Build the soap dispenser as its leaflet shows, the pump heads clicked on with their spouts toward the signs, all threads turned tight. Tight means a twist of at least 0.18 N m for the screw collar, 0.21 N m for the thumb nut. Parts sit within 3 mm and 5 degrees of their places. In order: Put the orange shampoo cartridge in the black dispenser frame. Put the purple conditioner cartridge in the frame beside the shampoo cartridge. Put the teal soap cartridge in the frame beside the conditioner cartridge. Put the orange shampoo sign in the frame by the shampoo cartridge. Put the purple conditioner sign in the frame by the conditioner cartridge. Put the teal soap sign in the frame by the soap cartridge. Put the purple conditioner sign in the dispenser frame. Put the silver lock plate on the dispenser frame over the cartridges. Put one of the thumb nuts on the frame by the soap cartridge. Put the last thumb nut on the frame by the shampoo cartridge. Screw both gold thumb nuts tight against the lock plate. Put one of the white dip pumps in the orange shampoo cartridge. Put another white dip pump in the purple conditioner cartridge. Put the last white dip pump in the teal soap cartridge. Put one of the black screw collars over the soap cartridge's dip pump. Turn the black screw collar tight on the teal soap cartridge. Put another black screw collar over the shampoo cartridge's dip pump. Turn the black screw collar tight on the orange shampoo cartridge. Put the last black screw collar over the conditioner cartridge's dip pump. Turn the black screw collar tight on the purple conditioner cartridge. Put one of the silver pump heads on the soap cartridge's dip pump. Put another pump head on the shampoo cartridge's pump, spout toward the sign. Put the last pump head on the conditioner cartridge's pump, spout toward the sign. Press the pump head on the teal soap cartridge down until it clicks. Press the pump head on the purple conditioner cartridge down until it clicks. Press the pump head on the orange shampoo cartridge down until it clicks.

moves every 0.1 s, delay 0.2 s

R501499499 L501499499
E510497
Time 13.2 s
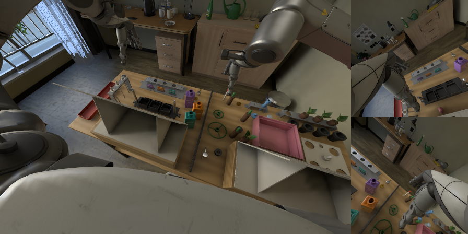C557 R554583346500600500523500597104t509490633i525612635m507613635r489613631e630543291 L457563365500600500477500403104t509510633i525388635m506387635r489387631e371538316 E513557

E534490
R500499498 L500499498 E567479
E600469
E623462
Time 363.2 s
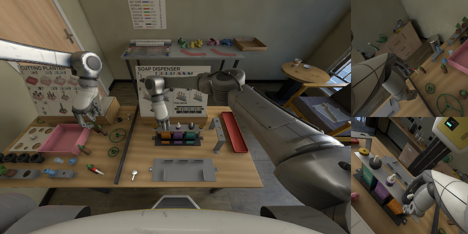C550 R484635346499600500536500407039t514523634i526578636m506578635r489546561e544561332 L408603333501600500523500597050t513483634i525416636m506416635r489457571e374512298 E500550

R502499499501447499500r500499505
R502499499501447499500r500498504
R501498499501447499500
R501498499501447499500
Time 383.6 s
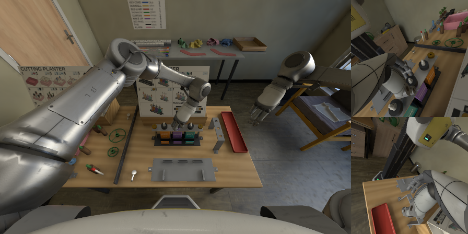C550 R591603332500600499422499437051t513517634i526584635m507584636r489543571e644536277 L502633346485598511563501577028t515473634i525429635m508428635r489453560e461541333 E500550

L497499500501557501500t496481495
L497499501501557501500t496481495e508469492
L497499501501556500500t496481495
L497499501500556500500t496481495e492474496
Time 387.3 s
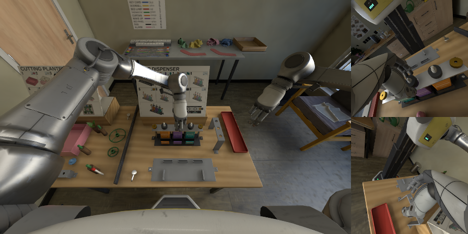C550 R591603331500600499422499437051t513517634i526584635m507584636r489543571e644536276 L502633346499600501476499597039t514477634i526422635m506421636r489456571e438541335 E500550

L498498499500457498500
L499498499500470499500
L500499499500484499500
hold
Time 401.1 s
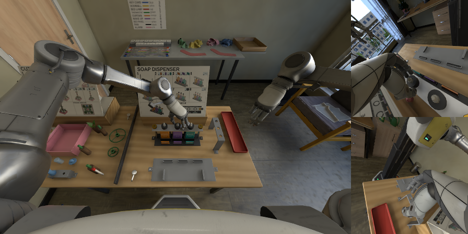C550 R591603332500600499422499437051t513517634i526584635m507584636r489543571e644537276 L503634346500600500414500551039t514477634i526421636m507422635r489457571e414542332 E500550

L498499499501503500500t500497501i500505500m500504501
L499499499500504500500t501496501i500506500
L499499499500505500500t501496500i500506500m500505500
L499499499500510500500t501494500i500505500m500506500
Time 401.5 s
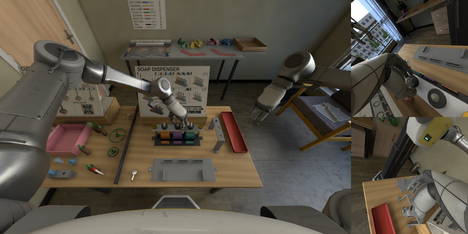C550 R591603332500600499422499437051t513517634i526584635m507584636r489543571e644537276 L502634346500600501416499554036t514476634i526424636m507423636r489457571e414542332 E500550

L499500499500519500500t500495499i499503499m500502499
L499500499500535500500t501490498i499505499m500503499r500499497
L499500499500549500500t501486496i499507498m500505497r500500497
L499500499500556500500t501484496i499509498m500507498r500500497
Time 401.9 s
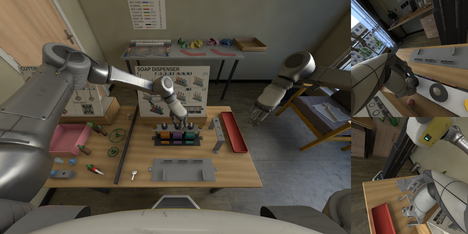C550 R591603332500600499422499437051t513517634i526584635m507584636r489543571e644537277 L502634346500600501430500571030t515473635i526426636m507427636r489457571e418544333 E500550

L499500499500558501500t501484495i499510497m500508497r500500497
L498499499500558501500t501483495i498511497r500500497
L497499499500558501500t501484496r500500497
L497499499501557501500t501484496r500499497e547487496
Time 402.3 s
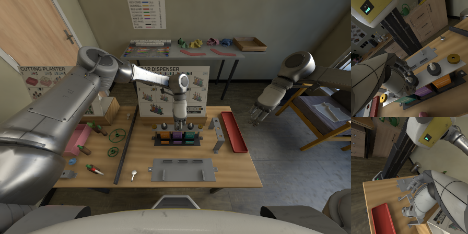C550 R591603331500600499422499437051t513517634i526584635m507584636r489543571e644537276 L502634346502600500504500600028t515471634i526426636m507428635r489456567e437547335 E500550

L497499500501557501500t501484495r500499497
L497499500501557501500t501483495r500499497
L497499501501557501500t500483495i499510497r500499497
L498499501501557501500t500483495
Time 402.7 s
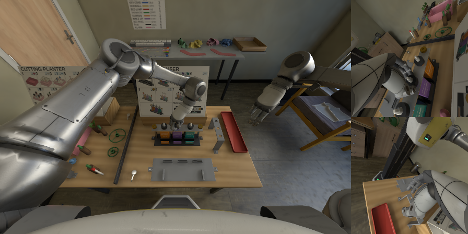C550 R591603332500600499422499437051t513517634i526584635m507584636r489543571e643537277 L502634346501600499578500562028t515471634i525426635m507428635r489455563e455542334 E500550

L498499502501558500500t500483495r500499498
L498499502501558500500t500482496r500499499e509470493
L498499502501557500500t500482495m500506498
L499499501501557500500t500481495i499508498
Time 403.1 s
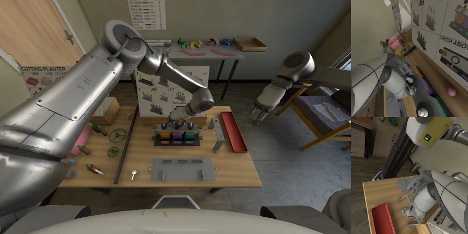C550 R591603332500600499422499437051t513517634i526584635m507584636r489543571e643537277 L501635346500600499598500481028t515473634i525428635m507429635r489454560e462532332 E500550

L499499501501557500500t500481495m500505498
L499499501500557499500t500480495
L500499501500555499500t500481495
L500499500500545499500t500481495e484483497
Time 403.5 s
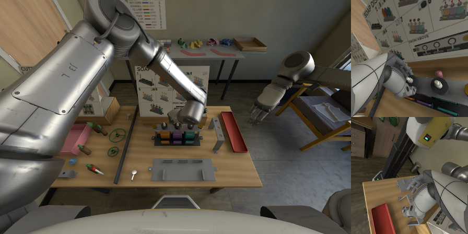C550 R591603332500600499422499437051t513517634i526584635m507584636r489543571e644537277 L501635347499600500550500414028t515473634i525428635m506429634r489454560e462519329 E500550

L500498500500532499500t500481495
L500498500501517499500t500480495
L500499499t500480495
L500499499500500499500t500481495i500507498
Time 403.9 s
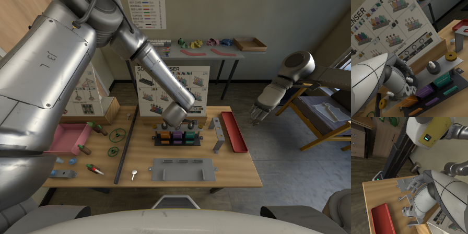C550 R591603332500600499422499437051t513517634i526584635m507584636r489543571e644537277 L502634347499600500493500400028t515473634i525428635m506430634r489454560e455511328 E500550

Lt500480495m500504499
Lt500480495
L499499499500500500500t500480495
Lt500480495m500504498
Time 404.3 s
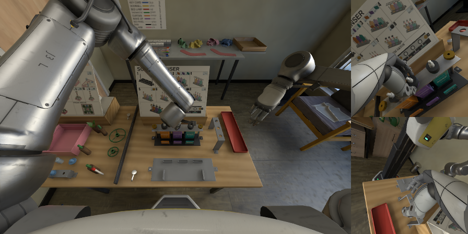C550 R591603332500600499422499437051t513517634i526584635m507584636r489543571e644537277 L501634347499600500491500400028t515473634i526428635m506430635r489454560e454511328 E500550

Lt500481495
Lt499481495
Lt499483496i499506499
L500499499500497499500t500493499i499503500m500501500
L501499500500494498500t500501500i500499500m500499500
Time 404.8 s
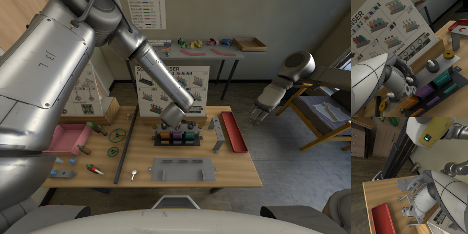C550 R591603332500600499422499437051t513517634i526584635m507584636r489543571e644537277 L501634347498600500491500400028t515473634i526428635m506430634r489454560e454511328 E500550

L500499500500486498500
L500499499500477499500m500499500
L500500499500463499500t500499500i500498500m500498500
L500500498500450499500t500500499i500497500m500497500
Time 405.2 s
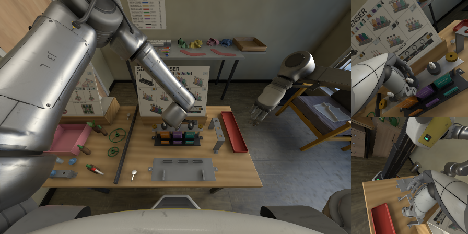C550 R591603332500600499422499437051t513517634i526584635m507584636r489543571e644537277 L502634347499600501500501400032t514476634i526428635m506429634r489454560e455512328 E500550

L500500498499444499500t500501499i500496500m500496500e519524503
L499500497499442499500
L499500497500442499500
L499500497500442500500
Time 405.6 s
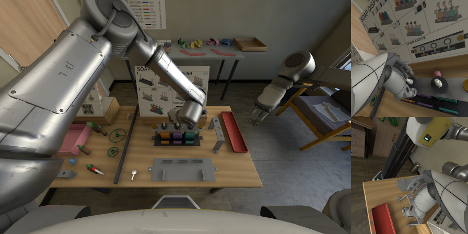C550 R591603332500600499422499437051t513517634i526584635m507584636r489543571e644537277 L501634347499600500561501421036t514478634i526425635m506426634r489454560e462519329 E500550

L499500498499442500500m500498500r500501503
L499500498500442499500t500499500i500499500r500501506
L499500498500443499500t500499501m500498501r500501507
L499500498500443499500r500501506
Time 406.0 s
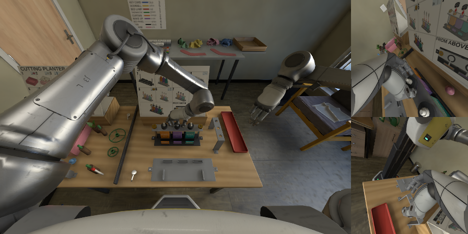C550 R591603332500600499422499437051t513517634i526584635m507584636r489543571e644537277 L501634346499600499600501494038t514478633i526423635m506424635r489454560e463531331 E500550

L499500498500443499500i499499500r500501505
L499500498500443499500r500501504e471520505
L499500499500443499500
L498500499500443499500r500501501
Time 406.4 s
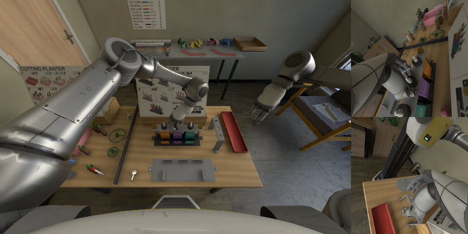C550 R591603331500600499422499437051t513517634i526584635m507584636r489543571e644537276 L502634346500600500571500571039t514477634i526422635m507422636r489456569e455542334 E500550

L498500499500442499500
L499499499500442499500
L499499498500442499500e446499494
L499499498500443499500
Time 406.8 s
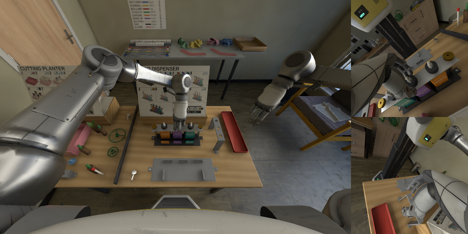C550 R591603331500600499422499437051t513517634i526584635m507584636r489543571e644536276 L502634346500600500494500600039t514477634i525421635m506422636r489457571e438546335 E500550

L499498499500452498500
L499499499500464498500
L499499499500479498500
hold
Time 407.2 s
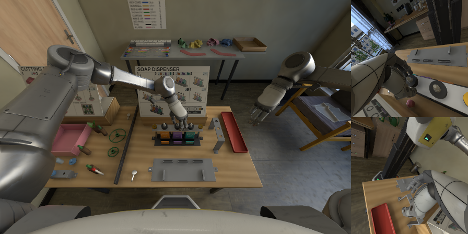C550 R591603331500600499422499437051t513517634i526584635m507584636r489543571e644537276 L502635346499600500425499566039t514477634i525421635m506422636r489457571e418545333 E500550

hold
L500499498
Lt500498500m500502500
L499499499500501500500t501495500i500503501m500505500
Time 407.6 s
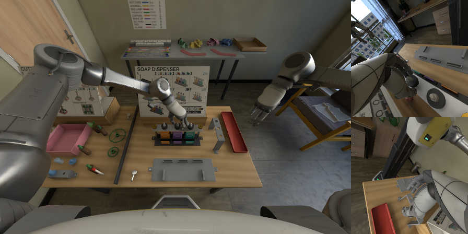C550 R591603332500600499422499437051t513517634i526584635m507584636r489543571e644537276 L502635346500600500414500551039t514477634i525421635m506422636r489457571e413544331 E500550

L499499499500502500500t501494500i500507501m500505500
L499499499500503500500t501495500i500510500m500506500
L499499499500504500500t500499500i500506500m500506500
L499500499501509500500t500495499i500504499m500502499
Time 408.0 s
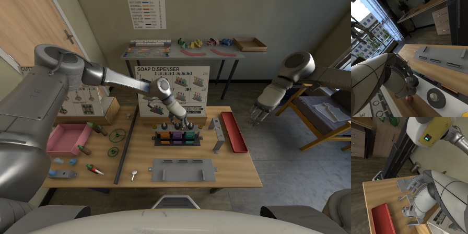C550 R591603332500600499422499437051t513517634i526584635m507584636r489543571e644537276 L502634346501600500415500552032t515473634i525424636m506426636r489457571e413544331 E500550

L499500499501514500500t502480495i499510497m500507497r500499498
L499500499500527500500t504467489i498516495m500512494r500500497
L499500498500541501500t503472491i498515496m500511496r500500497
L499499498500548501500t503471490i498517495m500512495r500500497
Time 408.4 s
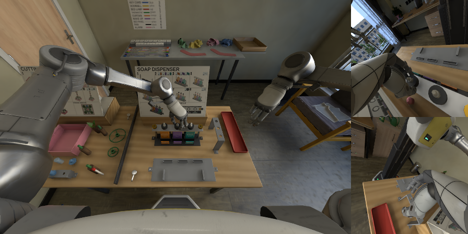C550 R591603332500600499422499437051t513517634i526584635m507584636r489543571e644537277 L502635346501600501422500563029t515473635i526427636m506429635r489457571e416545332 E500550

L499499498500550501500t503469488i497519494m499514494r500500497
L498499498500550501500t504466486i497521493m499516493r500500497
L498499498500550501500t504464485i497522492r500499497e551496502
L498499498501549501500t504466487i497521493m500515494r500499497
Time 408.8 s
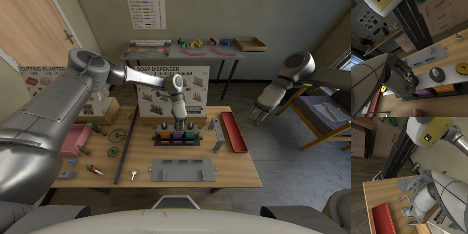C550 R591603331500600499422499437051t513517634i526584635m507584636r489543571e644537276 L502635346501600500478500598026t515470634i526427636m507429635r489456567e432548335 E500550

L498498499501550501500t502474491i498517495m501511496r500499497
L498499500500550501500t502473491r500499497
L498499500500550500500t503469489i497519494m500513495
L498499501501550500500t503466487i497521493m500515494r500499498
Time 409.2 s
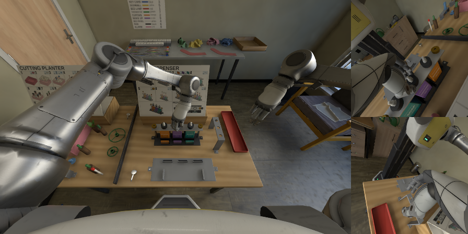C550 R591602331500600499423499437051t513517634i526584635m507584636r489543571e643536276 L502634346501600500550500587026t515470634i526427636m506430635r489455563e450543335 E500550

L498499501501549500500t504464485i497522492m499516493r500499499e521477494
L498499501501549501500t504464485m500516493
L498499502501549500500t504464486i496521493r500499500
L498498502500547500500t504464486
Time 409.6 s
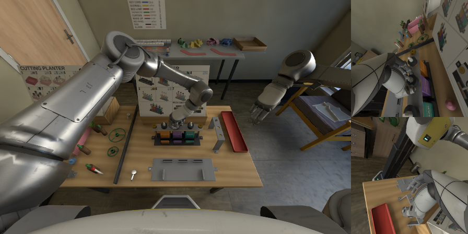C550 R591602332500600499422499437051t513517634i526584635m507584636r489543571e644536277 L502634346501600499596500529026t515470634i527427636m506430635r489454560e461536333 E500550

L499498502501543500500t504464486
L500498502501541500500t504464485
L501498504501540499500t504464485i498522493m501512495
L502498505501541499500t504464485i499521493m501513494
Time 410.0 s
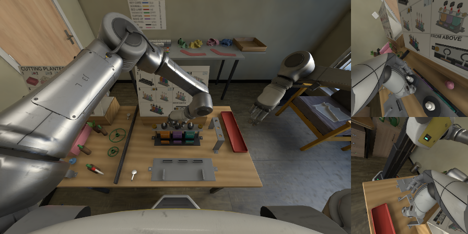C550 R591603332500600499422499437051t513517634i526584635m507584636r489543571e644537277 L501635346499600499593500463025t515470634i525427636m505432634r489453560e464527331 E500550

L504497506500541498500t504465485i499521493
L505497506500541498500t504465486e489481497
L507497505500540498500t504466486e488482497
L508497503500527498500t503467487i498520494m500504497e491488498
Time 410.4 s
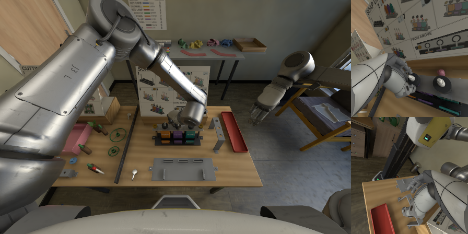C550 R591603332500600499422500437051t513517634i526584635m507584636r489543571e645537278 L501635346498600499556500417021t515469634i525427636m506438633r489453560e462520331 E500550

L509497502500512498500t503470488i498519494m500502498
Lt503472490i499518495m500500499
Lt503473490i499517495m500499500
Lt502474491m501498500
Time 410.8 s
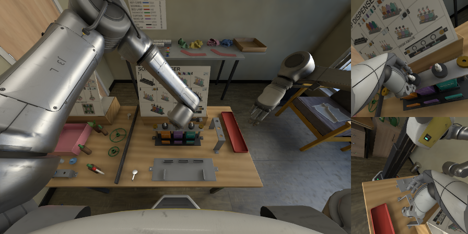C550 R592603332500600499422500437051t513517634i526584635m507584636r489543571e645537277 L501635346498600500521500402018t515469634i524427636m506442630r489453560e459515329 E500550

L510497502500507498500t502475491i499516495
L510497502500514498500t502475492
L510497502500517498500t502476492i500516496m501497501
L510497501500516498500t503472490i500517495m500498501
